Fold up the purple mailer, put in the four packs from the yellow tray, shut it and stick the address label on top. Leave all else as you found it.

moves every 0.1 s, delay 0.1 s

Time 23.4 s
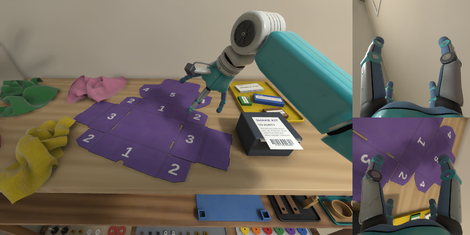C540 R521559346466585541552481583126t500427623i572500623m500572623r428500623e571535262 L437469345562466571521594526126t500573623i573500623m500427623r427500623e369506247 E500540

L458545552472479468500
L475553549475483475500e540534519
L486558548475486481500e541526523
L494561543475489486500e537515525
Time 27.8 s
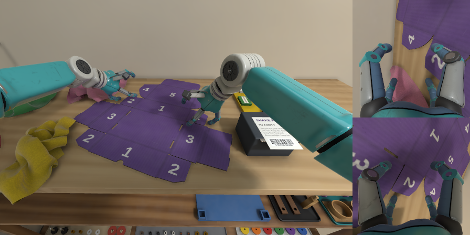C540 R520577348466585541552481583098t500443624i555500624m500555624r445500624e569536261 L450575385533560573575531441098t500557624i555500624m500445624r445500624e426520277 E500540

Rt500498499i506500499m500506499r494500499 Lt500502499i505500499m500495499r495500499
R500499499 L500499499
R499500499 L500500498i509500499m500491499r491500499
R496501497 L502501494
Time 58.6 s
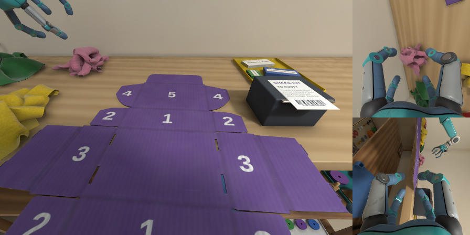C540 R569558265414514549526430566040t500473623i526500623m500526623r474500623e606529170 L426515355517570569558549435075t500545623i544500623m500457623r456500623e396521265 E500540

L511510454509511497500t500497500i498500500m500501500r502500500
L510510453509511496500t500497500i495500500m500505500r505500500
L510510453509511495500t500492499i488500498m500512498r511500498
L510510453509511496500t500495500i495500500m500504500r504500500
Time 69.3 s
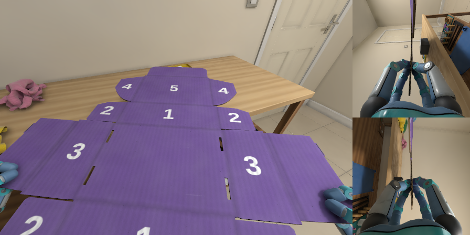C540 R556554268415498552535424555001t500494623i508500623m500508623r494500622e590536171 L438555277577495564545575451001t500506621i508500622m500492623r494500622e421541177 E500540

B458504409
B460504415
L499499501 B463505423
L499499500 B466506434
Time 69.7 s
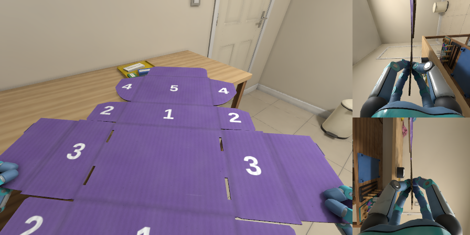C540 R556554268415498552535424555001t500494623i508500623m500508623r494500622e590536171 L438555277577496564545575451001t500506621i508500622m500492623r494500622e421541177 E500540

Ri464499466m501464465r534499467 Lt501478483i465499468m501537464r535499463 B471506447
R500499501 Li465499468m501537464r535499463 B476506459
L499499501i465499468m501537464r535499463 B481507474
R500499501 Li465499468m501537464r535499463 B487507488
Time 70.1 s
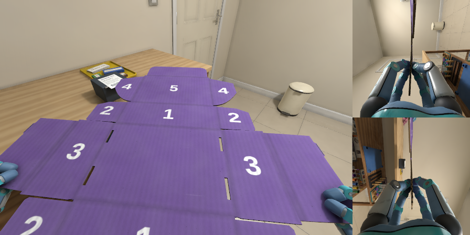C540 R556554268415498552535424555001t500494623i508500623m500508623r494500622e590536171 L438555277577495564545575451001t500506621i508500622m500492623r494500622e421541177 E500540

Li465499468m501537464r535499462 B493507498
Li465499468m501537464r535499462 B499507499
Li465499468m501537464r535499462 B504507494
Li465499468m501537464r535499462 B508507484
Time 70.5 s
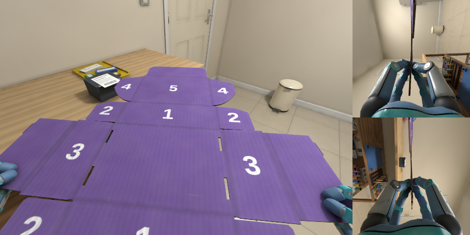C540 R556554268415498552535424555001t500494623i508500623m500508623r494500622e590537171 L438555277577495564545575451001t500506621i508500622m500492623r494500622e421541177 E500540

R500499501 Li465499468m501537464r535499462 B513507472
R501499500 Li465499468m501537464r535499462 B518506458
Li465498468m501537464r535499462 B522506444
Li465498468m501537464r535499462 B526505432
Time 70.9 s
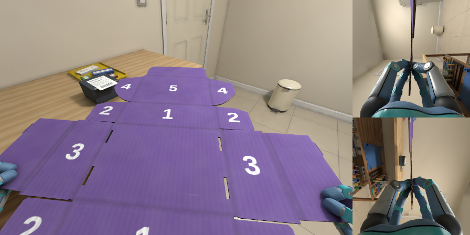C540 R556554268415498552535424554001t500494623i508500623m500508623r494500622e590537172 L438555277577495564545575451001t500506621i508500622m500492623r494500622e421541177 E500540

R501499499 L499499500i465498468m501537464r536499462 B530505422
Li465498468m501537464r536499462 B534503413
L500499501i465498468m501537464r536499462 B537502407
Li465498468m501537464r536499462 B540502402
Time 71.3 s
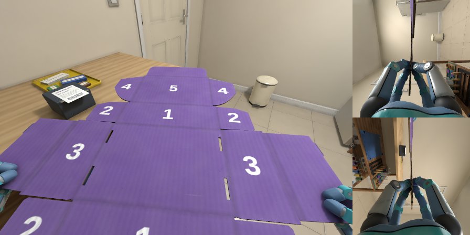C540 R556554268415498552535424555001t500494623i508500623m500508623r494500622e590537171 L438555277577495564545575451001t500506621i508500622m500492623r494500622e421541177 E500540

Li465498468m501537464r536499462 B543501397
L500499500i465498468m501537463r536499461 B546499393
Li465498468m501537463r536499461 B548499392
R502499500i464499467m501463465r534499468 Li465498468m501537463r536499461 B549499392
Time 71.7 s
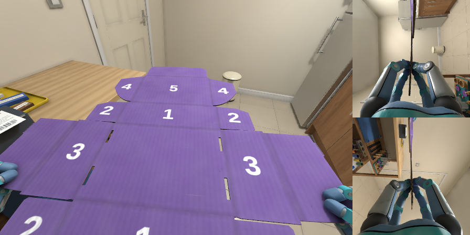C540 R556554268415498552535424555001t500494623i508500623m500508623r494500622e590536171 L438555277577495564545575451001t500506621i508500622m500492623r494500622e421541177 E500540

Ri464499467m501463465r534499468 Li465498468m501537463r536499461 B550498391
Ri464499466m501463464r534499467 Li465498468m501537463r536499461 B551496393
Ri465499466m501464464r534499467 Li465498468m501537463r536499461 B550497398
Ri465499466m501464464r534499467 Li465498468m501537463r536499461 B549497400
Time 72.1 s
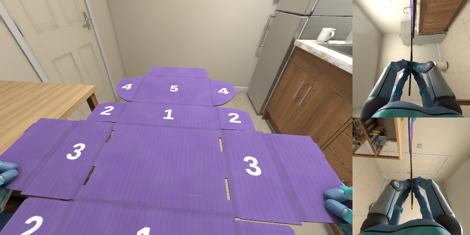C540 R556554268415498552535424555001t500494623i508500623m500508623r494500622e590536171 L438555277577495564545575451001t500506621i508500622m500492623r494500622e421541177 E500540

Rt501528477i465499466m501464465r534499468 Li465498468m501537463r536498461 B549495401
Rt501528477i465499466m501464465r534499468 Li465498468m501537463r536498461 B547494408
Rt501528477i465499466m501464465r534499468 Li465498468m501537463r536498461 B544495414
Rt501528477i465499466m501464465r534499468 Li465498468m501537463r536498461 B542494418
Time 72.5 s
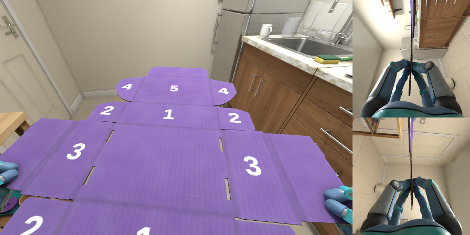C540 R556554268415498552535424555001t500494623i508500623m500508623r494500622e589536170 L438555277577496564545574451001t500506621i508500622m500492623r494500622e421541177 E500540

Rt501528477i464499466m501464465r534499468 L497499498t501478484i465498468m501537463r536498461 B540492429
Rt501528477i465499466m501464465r534499468 Lt501478484i465498468m501537463r536498461 B538492441
Rt501528477i465499466m501464465r534499468 Lt501478484i465498468m501537463r536498461 B534494450
R499498499t501528477i465499466m501464465r534499468 L497499498i465498468m501537463r536498461 B529494457
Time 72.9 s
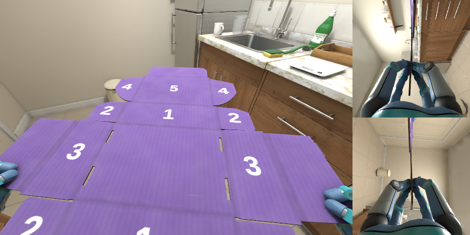C540 R556554268415498552535424555001t500494623i508500623m500508623r494500623e589536170 L438555277577496564545575451001t500506622i508500622m500492623r494500622e420541176 E500540

Rt501528477i464499466m501464465r534499468 Lt501478483i465498468m501537463r536498461 B525493469
Rt501528477i464499466m501464465r534499468 Lt501478483i465498468m501537463r536498461 B522492478
Rt501528477i465499466m501464465r534499468 Lt501478483i465498468m501537463r536498461 B518493486
R499499499t501528477i465499466m501464465r534498468 L497499498i465498469m501537464r536498461 B513492493
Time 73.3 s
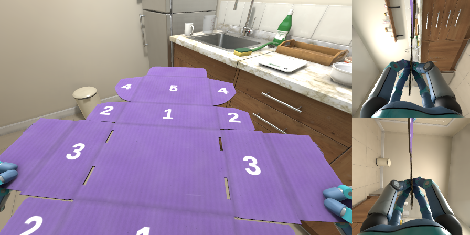C540 R556554268415498552535424555001t500494623i508500623m500508623r494500623e589536171 L438555277577496564545575451001t500506622i508500622m500492623r494500622e421541177 E500540

Rt501528477i464499466m501464465r534498468 Lt501478484i465498469m501537464r536498461 B509492496
Rt501528477i464499466m501464465r534498468 Li465498468m501537463r536498460 B506492499
Rt501528477i464498466m501464465r534498468 Lt501478484i465498469m501537463r536498461 B504492502
Rt501528477i464498466m501464465r534498468 Li465498468m501537463r536498460 B504492506
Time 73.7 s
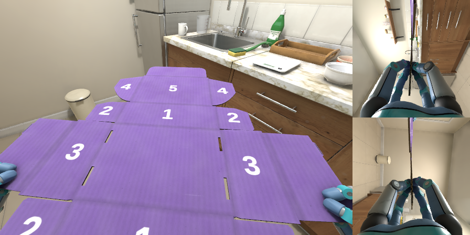C540 R556554268415498552535424555001t500494623i508500623m500508623r494500623e589537171 L438555277577496564545575451001t500506622i508500623m500492623r494500622e421541177 E500540

Rt501528477i464498466m501464465r534498468 Lt501478483i465498468m501537463r536498460 B507492511
Rt501528477i464498466m501464465r534498468 Lt501478483i465498468m501537463r536498460 B509492519
Rt501528477i464498466m501464465r534498468 Lt501478483i465498468m501537463r536498460 B511492528
R501499501500499500500t501528477i464498466m501464465r534498468 Li465498468m501537463r536498460 B514492535
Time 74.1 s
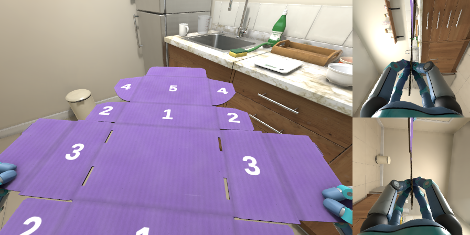C540 R556554268415498552535424555001t500494623i508500623m500508623r494500623e590537171 L438555277577495564545575451001t500506622i508500623m500492623r494500622e421541177 E500540

Rt501528477i464498466m501464465r534498468 Li465498468m501537463r536498460 B517492544
Rt501528477i464498466m501464465r534498468 L499499500i465498468m501537463r536498460 B518492554
R500499500t501528477i464498466m501464465r534498468 Li465498468m501537463r536498460 B521493562
Rt501528477i464498466m501464465r534498468 Li465498468m501537463r536498460 B523494568
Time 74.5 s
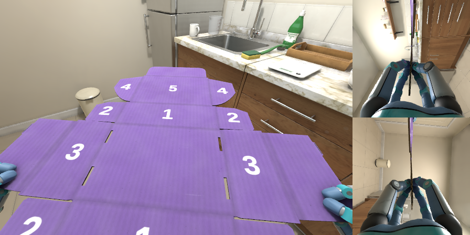C540 R556554268414498551535424555001t500494623i508500623m500508623r494500623e590537171 L438555277577496564545575451001t500506622i508500623m500492623r494500622e421541177 E500540

Rt501528477i464498466m501464465r534498468 Li465498468m501537463r536498460 B525494575
Rt501528477i464498466m501464465r534498468 Li465498468m501537463r536498460 B527494581
Rt501528477i464498466m501464465r534498468 Lt501478484i465498468m501537463r536498460 B530495586
Rt501528477i464498466m501464465r534498468 L499499499t501478484i465498468m501537463r536498460 B532496592
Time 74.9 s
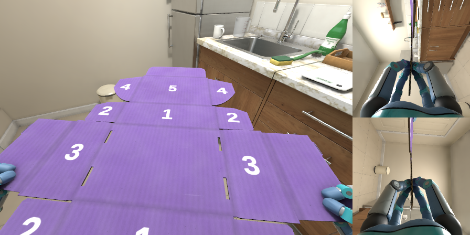C540 R555554268414498551535424555001t500494623i508500623m500508623r494500623e590537171 L438555277577496564545575451001t500506622i508500623m500492623r494500622e421541177 E500540

Rt501528477i464498466m501464465r534498468 Lt501478484i465498468m501537463r536498460 B534496595
Rt501528477i464498466m501464465r534498468 Li465498468m501537463r536498460 B535497599
R501499500t501528477i464498466m501463465r534498468 Li465498468m501537463r536498460 B537498603
Rt501528477i464498466m501463465r534498468 Li465498468m501537463r536498460 B538499603
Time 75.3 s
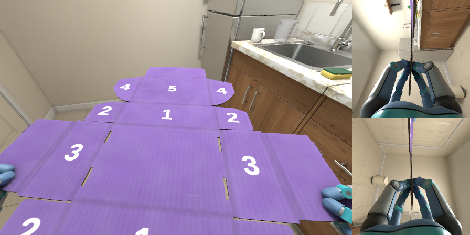C540 R555554268414498551535424555001t500494623i508500623m500508623r494500623e590537172 L437555276577496564545575451001t500506622i508500623m500492623r494500622e421541177 E500540

Rt501528477i464498466m501464465r534498468 Li465498468m501537463r536498460 B538499604
Rt501528477i464498466m501464465r534498468 Li465498468m501537463r536498460 B539499606
Rt501528477i464498466m501464465r534498468 Li465498468m501537463r536498460 B540501605
Rt501528477i464498466m501464465r534498468 Li465498468m501537463r536498460 B541501604
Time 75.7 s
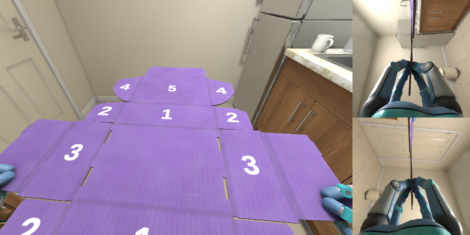C540 R555554269414498551535424555001t500494623i508500623m500508623r494500623e590537172 L437555276577496564545575451001t500506622i508500623m500492623r494500622e420541177 E500540

Rt501528477i464498466m501464465r534498468 Lt501479484i465498468m501537463r536498460 B541501607
Ri464498465m501464464r534498468 Lt501479484i465498468m501537463r536498460 B541502608
Ri464498465m501464464r534498468 Lt501479484i465498468m501537463r536498460 B542504606
Ri464498465m501464464r534498468 Lt501479484i465498468m501537463r536498460 B541504602
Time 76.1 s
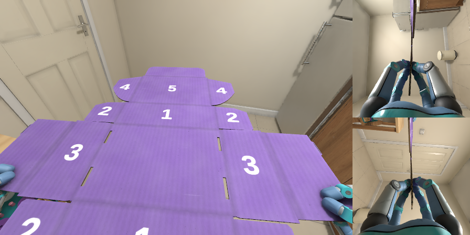C540 R555554269414498551535424555001t500494623i508500623m500508623r494500623e589537172 L437555276577496564545575451001t500506622i508500623m500492623r494500622e420541177 E500540

Rt501528476i464498465m501464464r534498468 Lt501479484i465498468m501537463r536498460 B541504603
Rt501528476i464498465m501464464r534498468 L501498498t501479484i465498468m501537463r536498460 B542506601
Ri464498465m501464464r534498468 Lt501479484i465498468m501537463r536498460 B542507596
Ri464498465m501464464r534498468 Lt501479484i465498468m501537463r536498460 B541506591
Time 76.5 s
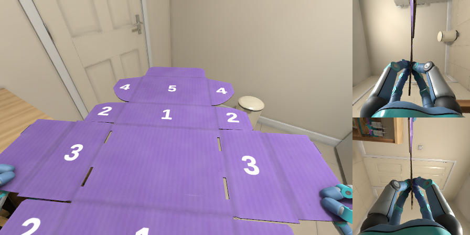C540 R555554269414498551535424555001t500494623i508500623m500508623r494500622e589537172 L437555276577496564545575451001t500506622i508500623m500492623r494500622e420541177 E500540

Ri464498465m501464464r534498468 Lt501479484i465498468m501537463r536498460 B541506591
Ri464498465m501464464r534498468 Lt501479484i465498469m501537463r536498460 B541507584
Ri464498465m501464464r534498468 Lt501479484i465498469m501537463r536498460 B540507577
Ri464498465m501464464r534498468 Lt501479484i465498469m501537463r536498460 B537505574
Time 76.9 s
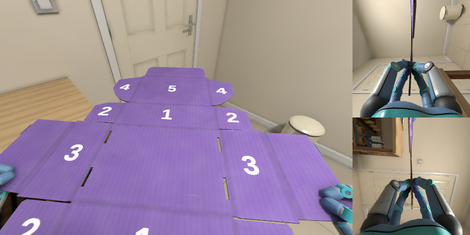C540 R555554269414498551535424555001t500494623i508500623m500508623r494500622e589537172 L437555276577496564545575451001t500506622i508500623m500492623r494500622e420541177 E500540

Rt501528477i464498466m501464465r534498469 L501498498t501479484i465498468m501537463r536498460 B537507574
Rt501528477i464498466m501464465r534498469 Lt501479484i465498468m501537463r536498460 B536509564
Ri464498465m501464464r534498468 Lt501479484i465498468m501537463r536498459 B534507555
Ri464498465m501464464r534498468 L498499501t501479484i465498468m501537463r536498460 B532505553
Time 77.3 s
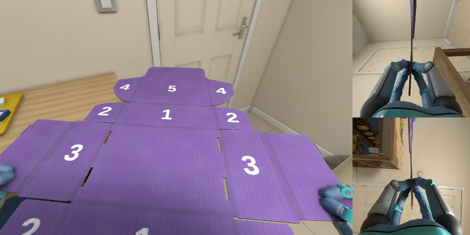C540 R555554269414498551535424555001t500494623i508500623m500508623r494500623e590537172 L437555276577496564545575451001t500506622i508500623m500492623r494500622e420541176 E500540

Ri464498465m501464464r534498468 Lt501479484i465498468m501537462r536498459 B531506550
Ri464498465m501464464r534498468 Lt501479484i465498468m501537463r536498459 B529507544
Ri464498465m501464464r534498468 Lt501479484i465498468m501537463r536498459 B526506540
Ri464498465m501464464r534498468 Lt501479484i465498468m501537463r536498459 B523506538
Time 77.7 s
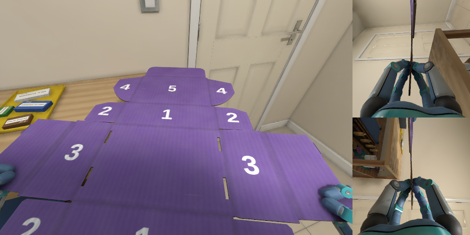C540 R555554269414498551535424555001t500494623i508500623m500508623r494500622e590537171 L437555277577496564545574451001t500506622i508500623m500492623r494500622e421541176 E500540

R504499497t501528477i464498465m501464465r534498469 Lt501479484i465498468m501537463r536498459 B522507531
Rt501528477i464498465m501464465r534498469 Lt501479484i465498468m501537463r536498459 B520508526
Rt501528477i464498465m501464465r534498469 L497500502t501479484i465498468m501537463r536498459 B517507523
Rt501528477i464498465m501464465r534498469 Lt501479484i465498468m501537463r536498459 B515506523
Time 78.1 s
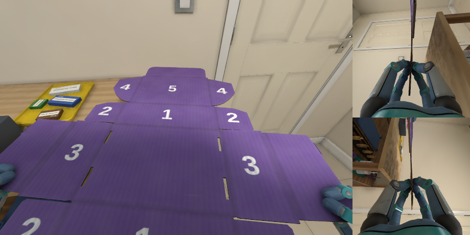C540 R555554268414498551535424555001t500494623i508500623m500508623r494500623e590537171 L438555276577496564545574451001t500506622i508500623m500492623r494500622e421541176 E500540

Rt501528477i464498465m501464465r534498469 Lt501479484i465498468m501537462r536498459 B514507520
Rt501528477i464498465m501464465r534498469 Lt501479484i465498468m501537463r536498459 B512508517
Rt501528477i464498465m501464465r534498469 L498500502t501479484i465498468m501537463r536498459 B509507515
R502499498t501528477i464498465m501464465r534498469 Lt501479484i465498468m501537463r536498459 B507508512
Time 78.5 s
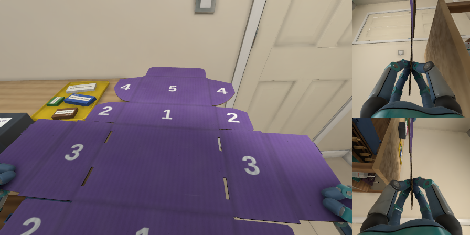C540 R556554268414498551535424555001t500494623i508500623m500508623r494500623e590537171 L438555277577496564545574451001t500506622i508500623m500492623r494500622e421541176 E500540

R502499497501501500500t501528477i464498465m501464465r534498469 Lt501479484i465498468m501537462r536498459 B505508511
Rt501528477i464498465m501464465r534498469 Lt501479484i465498468m501537463r536498459 B503508507
R500498500500500500500t501528477i464498465m501464465r534498469 Lt501479484i465498468m501537463r536498459
Rt501528477i464498465m501464465r534498469 Lt501479484i465498468m501537463r536498459
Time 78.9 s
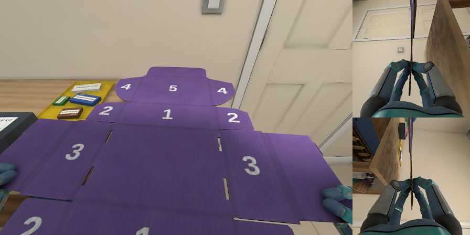C540 R556554268415498552535424554001t500494623i508500623m500508623r494500623e590537171 L438555277577496564545574451001t500506622i508500623m500492623r494500622e421541177 E500540

Rt501528477i464498465m501464465r534498469 L500498499t501479484i465498468m501537463r536498459
R501499499t501528477i464498465m501464465r534498469 Lt501479484i465498468m501537463r536498459
Rt501528477i464498465m501464465r534498469 Lt501479484i465498468m501537463r536498459
Rt501528477i464498465m501464465r534498469 Lt501479484i465498468m501537463r536498459
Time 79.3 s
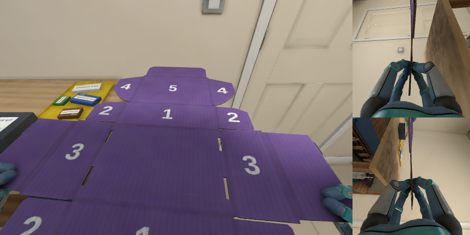C540 R556554268414498552535424555001t500494623i508500623m500508623r494500623e590537171 L438555277577496564545575451001t500506622i508500623m500492623r494500622e421541177 E500540

Rt501528477i464498465m501464465r534498469 Lt501479484i465498468m501537463r536498459
Rt501528477i464498465m501464465r534498469 Li465498468m501537463r536498459
Rt501528477i464498465m501464465r534498469 Lt501479485i465498469m501537463r536498459
Rt501528477i464498465m501464465r534498469 Lt501479485i465498469m501537463r536498459
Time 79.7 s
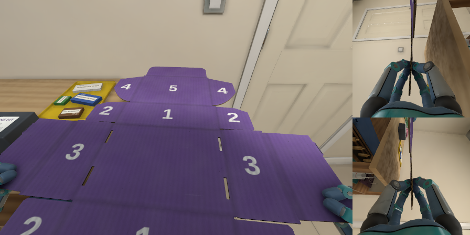C540 R556554268414498552535424555001t500494623i508500623m500508623r494500623e590537171 L438555277577496564545575451001t500506622i508500623m500492623r494500622e421541177 E500540

R500500501t501528477i464498465m501464465r534498469 L500500500t501479485i465498469m501537463r536498459 B500500500
R501504505500499500500t501528477i464498465m501464465r534498469 L501504502500499500500t501479485i465498469m501537463r536498459
R502509511500498500500t501528477i464498465m501464465r534497469 L501510503500498500500i466497469m501537463r536498459
R504517518500497500500t501528477i464498465m501464465r534497469 L502517505501497500500i466497469m501538463r536498459
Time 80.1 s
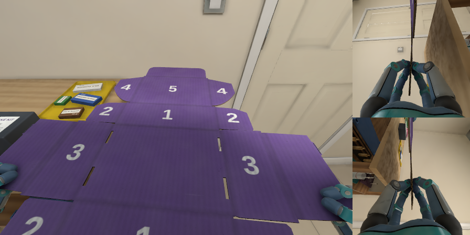C540 R556555269414498551535424555001t500494623i508500623m500508623r494500623e590537173 L438556277577496564545575451001t500506622i508500623m500492623r494500622e421541177 E500540

R504524522500496500500t501528477i464498465m501464465r534497469 L503524506501496500500t501481487i468497472m502535467r535498463
R504530524500496500500t501528477i464498465m501464465r534497469 L503530507500496500500t501485491i473497479m502531474r531497470
R504533524500496500500t501528477i464498465m501464465r534497469 L503533507500496500500t501483488i469497474m502534468r533498465
R503533521500497500500t501528477i464498465m501464465r534497469 L502533506500496500500t501480486i467497471m501537464r535498461
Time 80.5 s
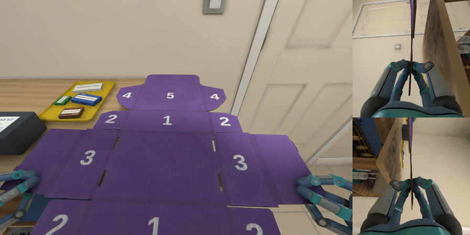C540 R557566278412498547532424557001t500494623i508500623m500508623r494500623e593543185 L439567280573495568548575454001t500506622i508500623m500492623r494500622e425543181 E500540

R502531516499497500500t501528477i464498465m501464465r534497469 L502530504500497501500t501479484i465497469m501538462r536498459
R501526511t501528477i464498465m501464465r534497469 L501526502499498501500t501479484i466497469m501538462r536498459
R501521506499499499500t501528477i464498465m501464465r534497469 L500522502498499500500t501479484i466497468m501538462r536498458
R501516502498500499500t501528477i464498465m501464465r534497469 L500516501498499500500i466497468m501537463r536498458
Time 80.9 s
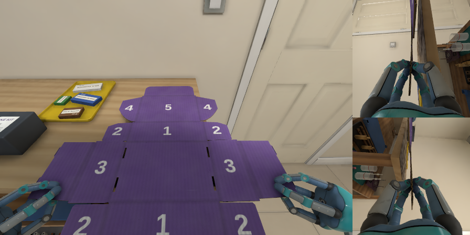C540 R558579286410498543530425559001t500494623i508500623m500508623r494500623e593547200 L440581282570496571549575455001t500506622i508500623m500492623r494500622e428546187 E500540

R500512500498500500500t501528477i464498465m501464465r534497469 L500511500498500500500t501479485i466497469m501537463r536498459
R500507500498500500500t501528477i464498464m501464465r534497469 L499507499t501481487i468497473m502535467r535498463
R500504500t501528477i464498464m501464465r534497469 L499504500499500500500t501484489i471497476m502533471r533498467
Rt501528477i464498464m501464465r534497469 Lt501486491i473497479m502531474r531497470
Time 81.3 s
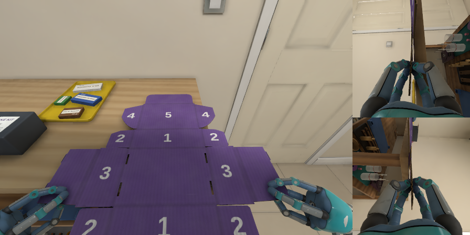C540 R558586287409499542529426561001t500494623i508500623m500508623r494500623e593547204 L440587282570498571550573453001t500506622i508500623m500492623r494500622e427547190 E500540

Rt501528477i464498464m501464465r534497469 Lt501483488i469497475m502534469r534498465
R501499499t501528477i464498464m501464465r534497469 L500499499t501480486i467497471m501537464r536498461
Rt501528477i464498465m501464465r534497469 Lt501479484i466497468m501538462r536498458
Rt501522484i470498475m501470476r527498479 Lt501484489i472498478m501531474r531498471
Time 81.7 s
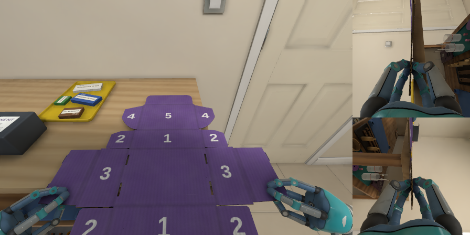C540 R558586287409500543529426561001t500494623i508500623m500508623r494500623e593547204 L440587282570499572550573453001t500506622i508500623m500492623r494500622e427547190 E500540

Rt500508495i488499493m501488493r510499494 Lt500494497i489499494m501512493r513499492
Rt500499500i501500500m500501500r499500500 Lt500501500i501500500m500499500r499500500
Rt500498500i502500500m500502500r498500500 Lt500502500i502500500m500498500r498500500
Rt500497500i503500500m500503500r497500500 Lt500503500i503500500m500497500r497500500
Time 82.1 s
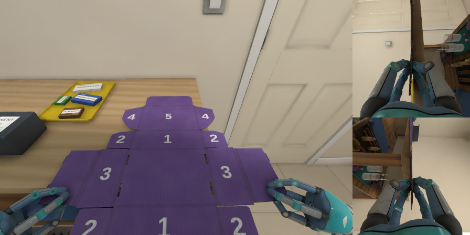C540 R558586287410500543529426561003t500493623i509500623m500509623r493500623e593547204 L440588282570499572550573453003t500507622i509500623m500491623r493500623e427547190 E500540

Rt500497499i503500499m500504499r497500499 Lt500504499i503500499m500496499r496500499
Rt500491499i508500499m500508499r492500499 Lt500508500i507500499m500493499r492500499
Rt500491499i509500500r491500500 Lt500508501i507500500r491500500
Rt500494500i505500500m500504500r494500500 Lt500505501i505500500m500496500r494500501
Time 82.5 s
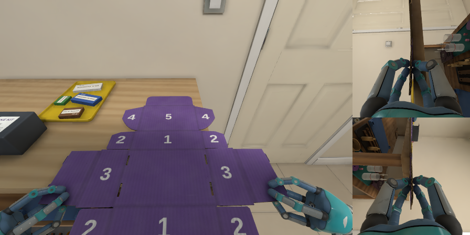C540 R558586286410500543529426561012t500488623i513500622m500513623r489500622e593547204 L440587282570498572550573453012t500512622i512500623m500487623r488500622e427547190 E500540

Ri501500501m500501501r497500501 Lt500501501i502500501r498500501
R501499500499500500500t500498501i502500501m500502501r497500501 L500499499t500502501i503500501m500497501r497500501
R505499498498500500500 L496499496498500501500t500502500i502500500
R510500495497500499500t500495500i504500500m500505500r495500500 L493499492496500501500t500504500i504500500m500496500r496500500
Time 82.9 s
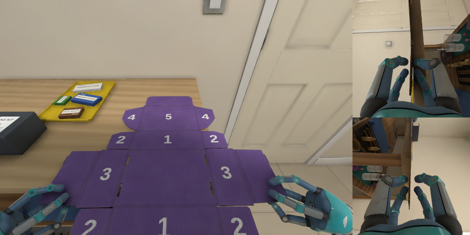C540 R558586287410500543529427561022t500482623i518500623m500518623r482500623e593547204 L440588282570498572550573453021t500517623i518500623m500483623r483500623e427547190 E500540

R514500493496500498500i504500500 L491500490496500501500t500504500i504500500m500496500r496500500
R516499493496499498500 L490500490497499501500t500504500
R518498492497499497500t500496500i505500500m500505500r495500500 L489499489498499501500t500504500i505500500m500495500r496500500
R519497491498500496500t500496500 L487498487498500501500t500503500r496500500
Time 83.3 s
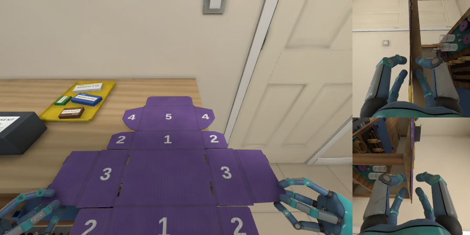C540 R564587284409504542527429566031t500478623i522500623m500522623r478500623e597546202 L436588278569504572549571449030t500522623i522500623m500479623r478500623e426545186 E500540

R517494492498499495500t500494500i506500500m500506500r493500500 L487497485t500505500i505500500m500494500r494500500
R514490494498498494500t500496500i504500500m500504500r496500500 L489497485499501501500m500496500r496500500
R508483499497495491500t500494500i507500500m500507500r493500500 L495498484499503501500t500506500i506500500m500494500r494500500
R501477503496493488500t500497500i504500500m500504500r496500500 L505497483499505501500t500503500i504500500m500497500r497500500
